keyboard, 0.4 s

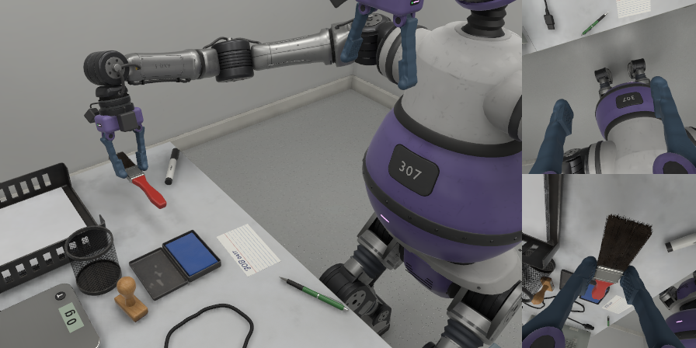R -273 598 829, 15 95 -29, 73 9 68, 33. L 174 293 665, 0 100 0, -59 0 80, 100. Camera 697, 0 60 80, 100 -1 0

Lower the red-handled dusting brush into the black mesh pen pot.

R> a2 r60 s24 i5 q7 j13 x10
